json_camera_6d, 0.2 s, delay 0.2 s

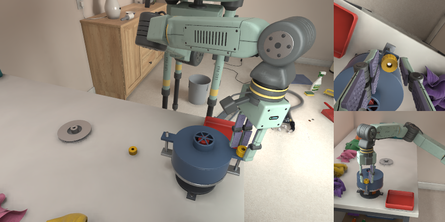R 182 85 466, -4 80 59, 18 59 -79, 33. Base. Camera 489, 4 -80 -59
{"arm": {"position": [0.182, 0.085, 0.466], "rotation": [0.982, -0.074, 0.171, 0.182, 0.589, -0.787], "gripper": 0.033}, "base": [0.000, 0.000, 0.000]}

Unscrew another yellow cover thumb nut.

{"arm": {"position": [0.182, 0.085, 0.466], "rotation": [0.773, -0.350, 0.530, 0.633, 0.481, -0.606], "gripper": 0.019}, "base": [0.000, 0.000, 0.000]}
